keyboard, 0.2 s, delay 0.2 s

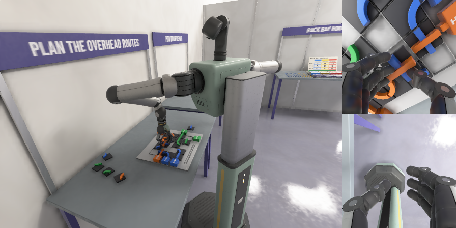R 507 587 1340, 5 100 -1, 99 -5 -9, 26, tips 0 -23 145, 23 21 146, 0 21 146, -23 21 146. L -81 661 986, 5 100 1, -92 5 -38, 18, tips 0 21 144, 23 -23 146, 0 -14 146, -23 -21 146. Base. Camera 1550, -2 41 91, 100 6 0

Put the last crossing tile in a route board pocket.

L> d1 f12 x15
